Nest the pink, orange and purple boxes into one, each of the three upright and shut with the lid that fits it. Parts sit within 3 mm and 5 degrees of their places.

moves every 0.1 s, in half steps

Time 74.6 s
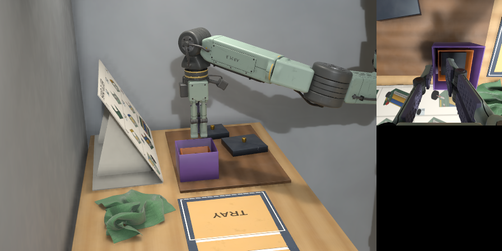C520 R507622586500600500513500401025e584582541

R521490607500494500500
R522502611500496500500
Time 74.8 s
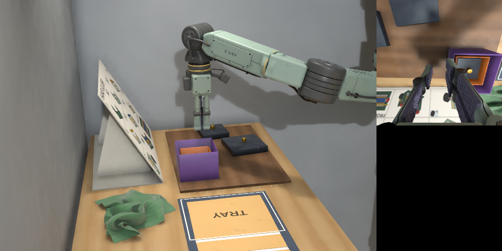C520 R509621597500600499515500401025e581580544

R522510609502496499500
R522514609502494499500
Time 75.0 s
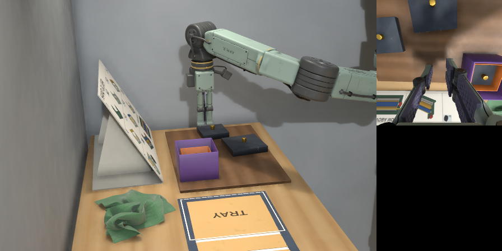C520 R511622609500600500517500401025e578580549

R521520607502494499500
R521524607500494500500
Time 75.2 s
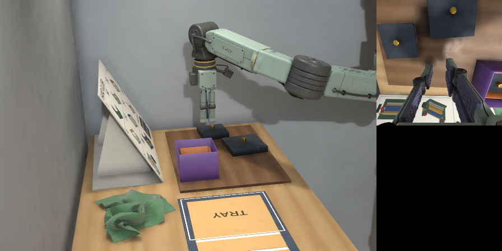C520 R514625620500600500519500402025e575580553

R521528607
R519530602500496500500
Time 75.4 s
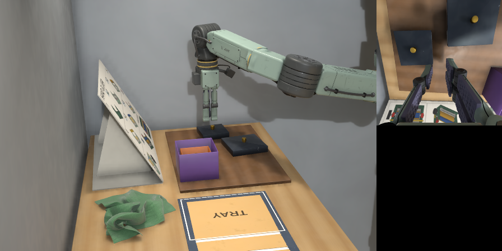C520 R516628631500600499520499402025e571581559

R519530591502496499500
R513526570502496499500
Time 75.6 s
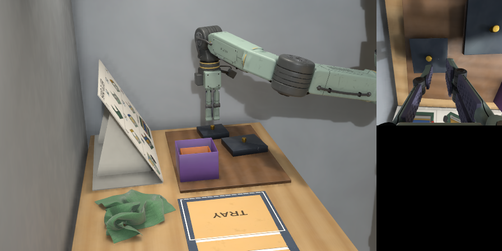C520 R518631641500600500522500402025e568582565

R509518541
R505512524
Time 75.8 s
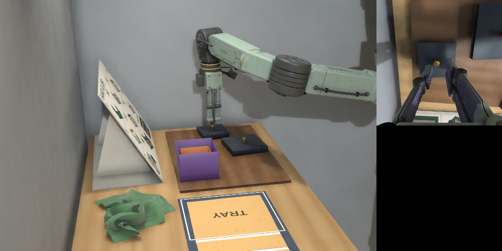C520 R519633645500600500523500403025e566583568

R502506512
hold
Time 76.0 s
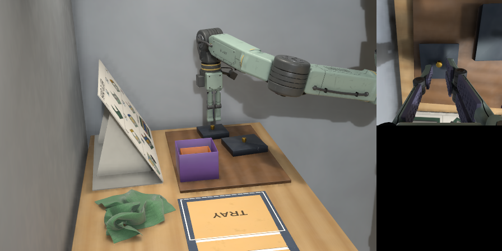C520 R519633646500600500523500403025e566583569

R500500500
hold
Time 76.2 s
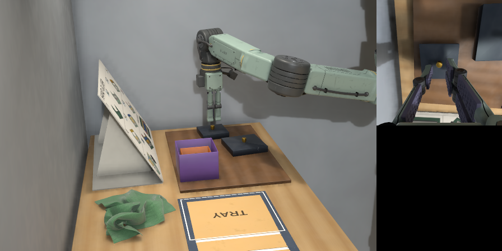C520 R519633645500600500523500403025e566583569

hold
R498516501
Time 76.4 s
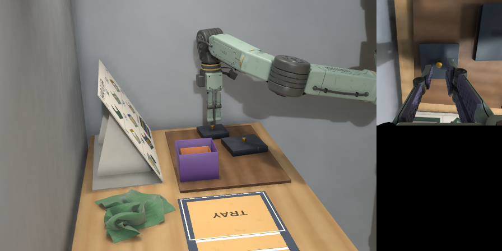C520 R519633645500600500523500403025e566583569

R498534501
R500540500
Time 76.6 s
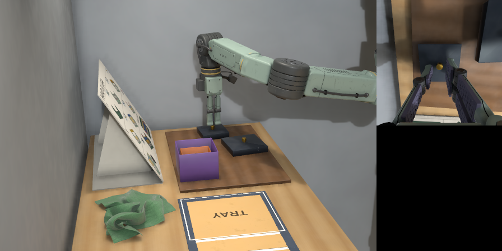C520 R519638646500600500522500403025e566585569

R499534498500498500482
R500522500
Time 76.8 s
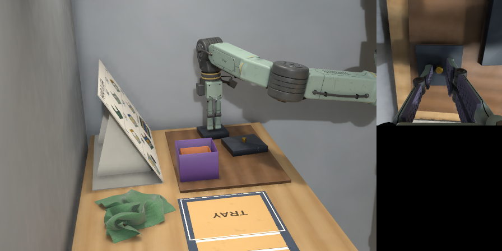C520 R519641645500600500523500403024e565586569

R500510500
R500502500
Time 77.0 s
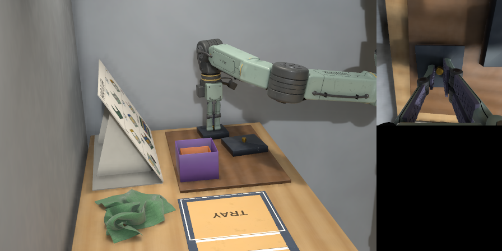C520 R519641646500600500523500403012e565587568

hold
hold
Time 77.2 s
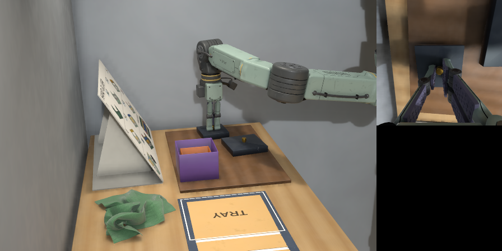C520 R519642646500600500523500403012e565587568

hold
hold
R495478481500502500500
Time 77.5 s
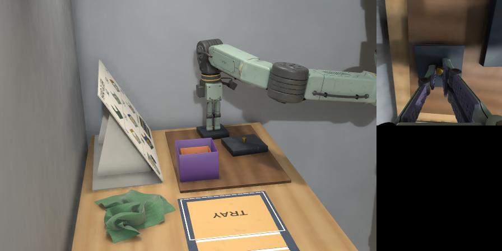C520 R519642646500600500523500403012e565587568

R491456459
R485442431501502502500
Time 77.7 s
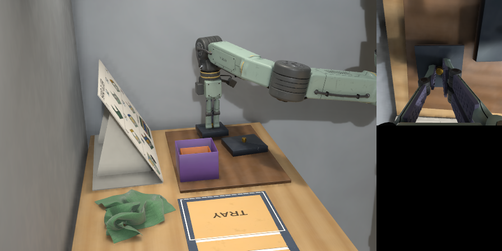C520 R518637641500600500523500403012e567585566

R480446411500504500500
R478450401500506500500
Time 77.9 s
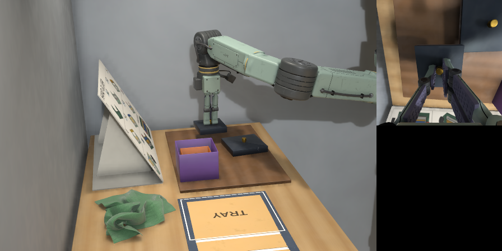C520 R516631633500600500521501402012e570583561

R476452396
R478454395498504501500
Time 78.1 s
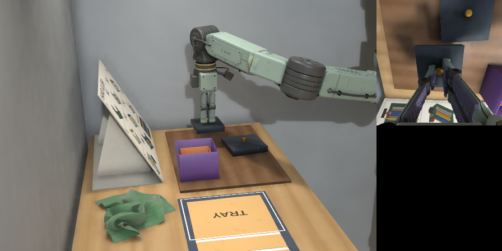C520 R513626622499600501519501402012e573581555

R475458394497504499500
R475464394499506498500
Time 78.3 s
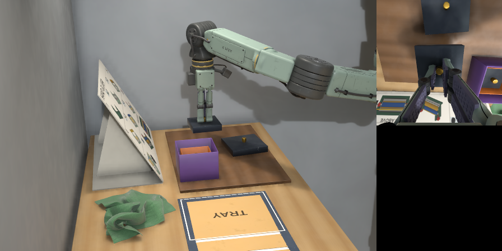C520 R511621610500600500518500402012e576579551

R476468391
R476474389498504501500
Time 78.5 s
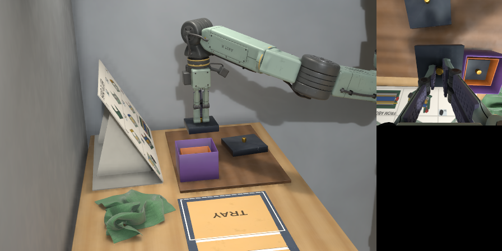C520 R508618599501600501516501401012e579579548

R476480389498506501500
R476494400
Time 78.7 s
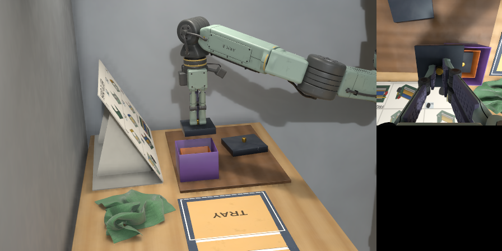C520 R505616588500600500514500401012e581578545

R480502411498504501500
R486508439
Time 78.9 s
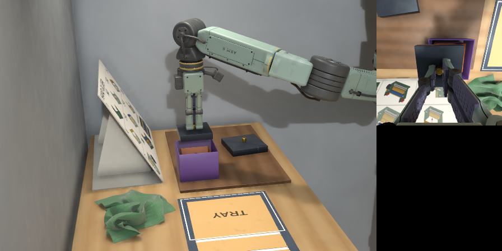C520 R503616578500600500513500401012e583579543

R493508464
R497506486
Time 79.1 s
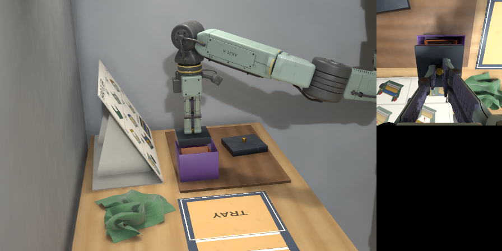C520 R502617574500600500512500401012e583579542

R499502496500500500500
hold
